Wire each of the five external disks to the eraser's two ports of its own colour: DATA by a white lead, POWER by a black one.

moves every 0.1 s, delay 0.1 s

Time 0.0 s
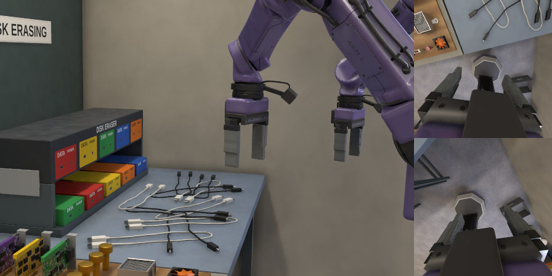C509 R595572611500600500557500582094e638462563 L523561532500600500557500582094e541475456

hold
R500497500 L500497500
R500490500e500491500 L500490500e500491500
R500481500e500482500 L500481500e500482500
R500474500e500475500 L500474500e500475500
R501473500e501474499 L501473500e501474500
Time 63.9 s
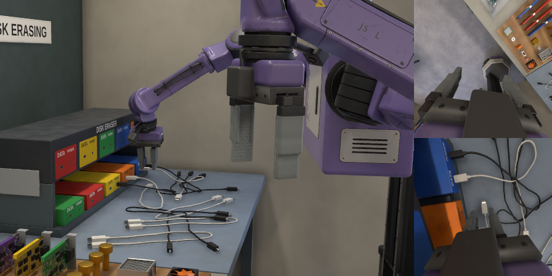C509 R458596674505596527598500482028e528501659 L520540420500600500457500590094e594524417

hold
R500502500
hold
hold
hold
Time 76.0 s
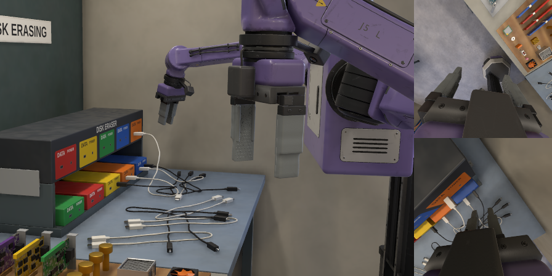C509 R469566711481597517569500573023e558502677 L520540421500600500457500590094e594524417

R534538520501545500500
R529543517501545500500e500508502
R526545516501544500500
R524544514501542500500
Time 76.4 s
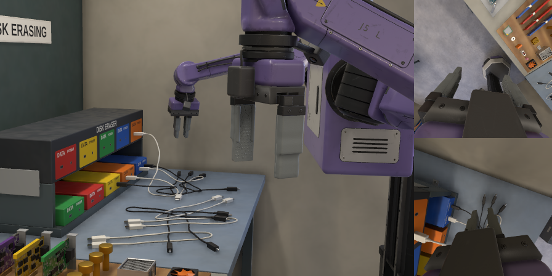C509 R481579717493597525597500525023e563505679 L520540420500600500457500590094e594524417

R521539513501536500500
R517534510501530500500
R512527507501520500500
R507521504500512500500
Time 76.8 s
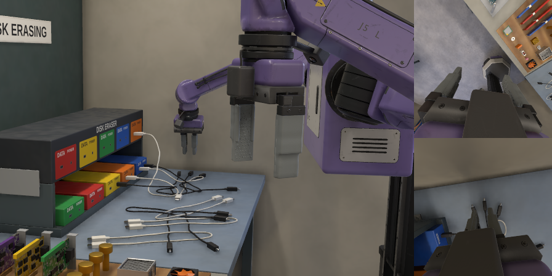C509 R489593722505596527598500482023e558506678 L520540420500600500457500590094e594524417

R503514502500505500500
hold
R500502500
R500500499500500500500
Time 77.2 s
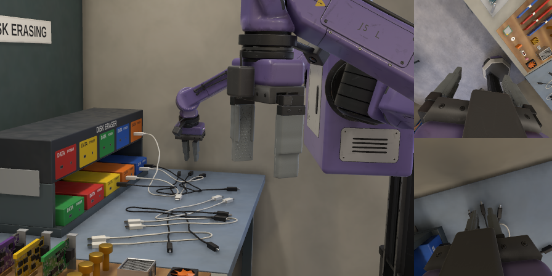C509 R490598723507596526597500475023e554507677 L520540421500600500457500590094e594524417

hold
hold
hold
R500506500
R499512499
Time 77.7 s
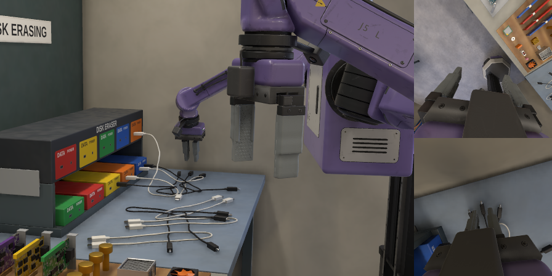C509 R490598722507596526597500475023e554507677 L520540420500600500457500590094e594524417

R498521499500499500500
R498527499e489512497
R499527499
R499522499
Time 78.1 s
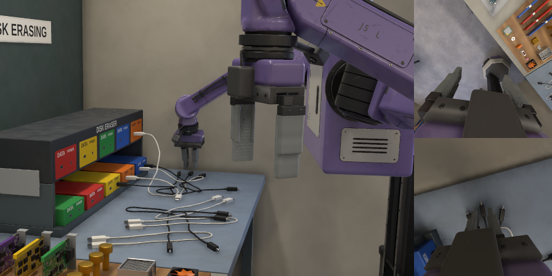C509 R489606722507596526597500476023e551509676 L520540420500600500457500590094e594524417

R499513500
R500506500
R500502500
R500500500500500500477
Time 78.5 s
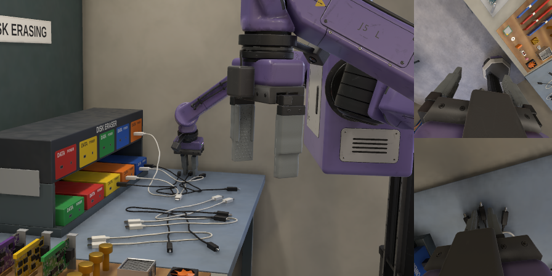C509 R489610722507596526597500476023e548512675 L520540420500600500457500590094e594524417

hold
hold
hold
hold
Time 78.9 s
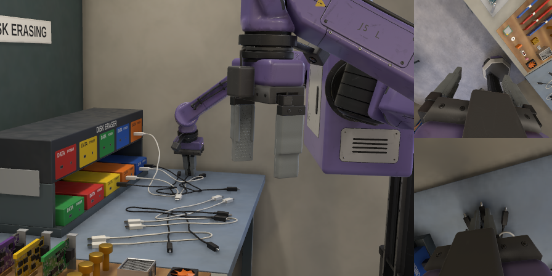C509 R489610722507596526597500476011e548512675 L520540420500600500457500590094e594524417

hold
R501494498500498500500
R501486496500496500500
R500473489500490500500
R499466481500484500500
R497469471500474500500e538495512
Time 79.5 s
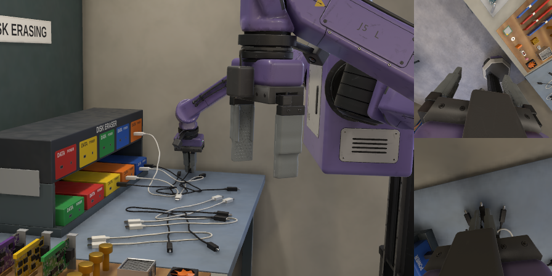C509 R489606721505596527598500481011e552509676 L520540421500600500457500590094e594524417

R495478463500467500500e538506512
R493486458500463500500
R492489456500461500500
R492491455500461500500
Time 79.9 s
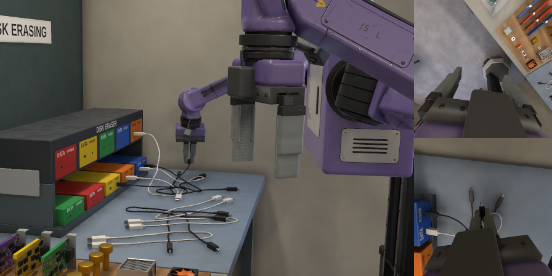C509 R487597709495596527598500517011e566510680 L520540420500600500457500590094e594524417

R492491455500461500500
R492491456500461500500e519534503
R492491456500461499500e513523501
R492491457500461499500e506509500
